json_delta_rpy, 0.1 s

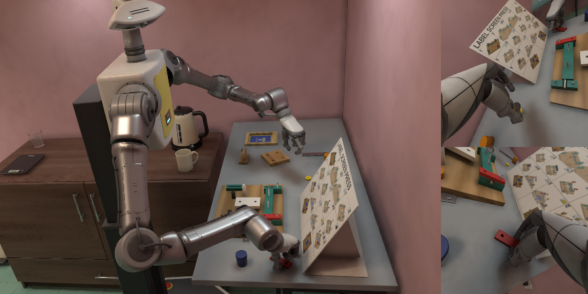R 479 -315 3, 1 0 -100, 69 72 0, 9, tips 17 33 122, 18 70 123, 7 47 79, -11 44 71. L 575 158 152, 0 0 -100, -58 82 0, 17, tips 16 -27 122, 18 -74 123, 7 -47 80, -11 -43 71. Base. Camera 399 -1259 922, -7 89 -45, 99 3 -11

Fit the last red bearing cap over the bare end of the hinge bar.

{"right": {"grip": 0.00, "thumb": {"thumb_x": 0.1, "thumb_y": 2.4, "thumb_z": -0.7}, "index": {"index_x": 0.1, "index_y": -1.9, "index_z": -1.2}}}
